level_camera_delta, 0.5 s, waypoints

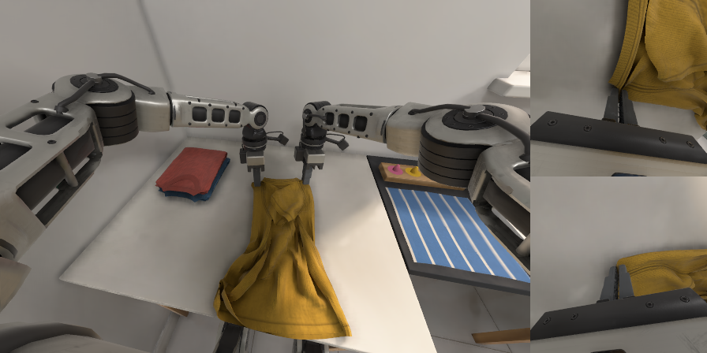R 132 412 403, -1 98 -17, 5 -17 -98, 4. L -25 412 395, 3 99 -17, 5 -17 -98, 4. Base. Camera 436, 0 70 71, 100 0 0

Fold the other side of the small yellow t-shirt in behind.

R500476497502500500502 L499476498502500500496 B500500500
